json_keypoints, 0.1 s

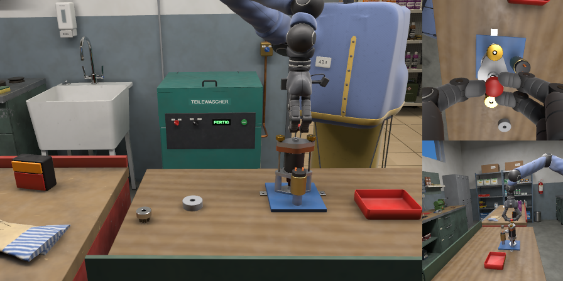R 666 45 215, 0 1 -100, 85 53 1, 13, tips 0 -20 157, 15 17 159, -15 14 159. Base. Camera 1693 437 578, -78 -53 -34, -56 83 -2
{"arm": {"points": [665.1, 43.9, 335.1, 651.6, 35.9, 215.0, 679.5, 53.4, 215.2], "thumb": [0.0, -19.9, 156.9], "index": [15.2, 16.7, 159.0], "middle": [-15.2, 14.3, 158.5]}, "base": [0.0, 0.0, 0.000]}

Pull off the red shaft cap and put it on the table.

{"arm": {"points": [657.3, 39.3, 351.0, 649.2, 34.5, 231.0, 666.1, 45.1, 231.1], "thumb": [0.0, 1.8, 143.9], "index": [15.2, -3.3, 148.0], "middle": [-15.2, -3.7, 148.5]}, "base": [0.1, -0.1, 0.000]}
